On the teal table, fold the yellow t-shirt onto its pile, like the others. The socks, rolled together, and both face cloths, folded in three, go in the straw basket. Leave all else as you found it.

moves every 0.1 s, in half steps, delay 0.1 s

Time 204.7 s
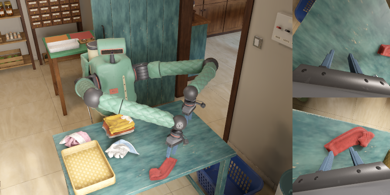C533 R536801570482597482437475427050e423717602 L568784629500600500447500415044e618739745

R507506519506490492500
R503504512503494495500
R499500506501498498500
hold
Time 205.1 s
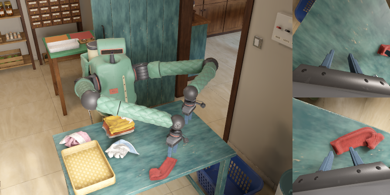C533 R538803574489598486442482421050e421719600 L568784629500600500447500415044e618739745

hold
R499500502500496500503
R499506504500492500504
R502514508500488500500
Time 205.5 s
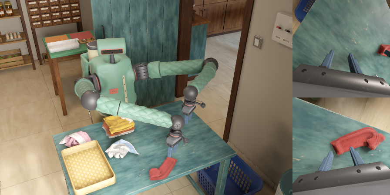C533 R538804574490598486443483420054e420719600 L568784629500600500447500415044e618739745

R502518508500488500500
R502520508500488500500
R499518506500490500500
R499518504
